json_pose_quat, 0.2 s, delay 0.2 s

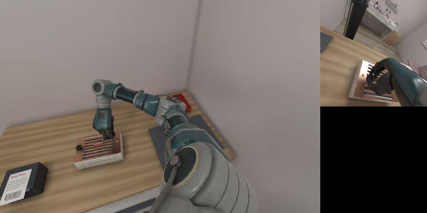R 478 -354 111, 0 -1 -100, -41 91 -1, 16, tips 15 30 124, 25 63 125, 6 58 125, -10 43 56, -22 42 51. Base. Head -64 44. Camera 89 -80 692, 31 -65 -69, -90 -43 0
{"arm": {"position": [0.478, -0.354, 0.111], "rotation": [0.002, 0.212, -0.977, 0.003], "gripper": 0.016, "thumb": [0.015, 0.030, 0.124], "index": [0.025, 0.063, 0.125], "middle": [0.006, 0.058, 0.125], "ring": [-0.010, 0.043, 0.056], "little": [-0.022, 0.042, 0.051]}, "base": [0.000, 0.000, 0.000], "head": [-1.125, 0.764]}

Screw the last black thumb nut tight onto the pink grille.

{"arm": {"position": [0.464, -0.350, 0.110], "rotation": [0.006, 0.258, -0.966, 0.004], "gripper": 0.001, "thumb": [0.017, 0.048, 0.119], "index": [0.023, 0.054, 0.122], "middle": [0.006, 0.051, 0.121], "ring": [-0.011, 0.042, 0.057], "little": [-0.021, 0.041, 0.052]}}
